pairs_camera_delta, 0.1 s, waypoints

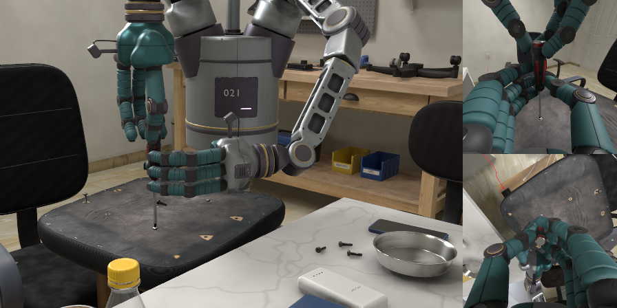R -186 -56 1244, -1 97 24, -43 -22 88, 23, tips 0 -24 232, 37 2 232, 0 27 234, -37 15 235. L -169 33 1277, -95 7 -29, -30 -25 92, 15, tips 0 23 231, 37 -26 234, 0 -21 233, -37 -15 234. Camera 461, 1 -97 -25

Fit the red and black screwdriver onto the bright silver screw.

R: position x=-5 y=+0 z=+0 rotation rx=+0.1 ry=-0.6 rz=-0.5 grip=+6 thumb thumb_x=+0 thumb_y=-4 thumb_z=+0 index index_x=+0 index_y=+5 index_z=+0 middle middle_x=+0 middle_y=+4 middle_z=+0 ring ring_x=+0 ring_y=+4 ring_z=+0 | L: position x=+2 y=+0 z=+0 rotation rx=-0.2 ry=-0.7 rz=-0.1 grip=-14 thumb thumb_x=+0 thumb_y=-24 thumb_z=-11 index index_x=+0 index_y=+13 index_z=-5 middle middle_x=+0 middle_y=+12 middle_z=-4 ring ring_x=+0 ring_y=+14 ring_z=-6
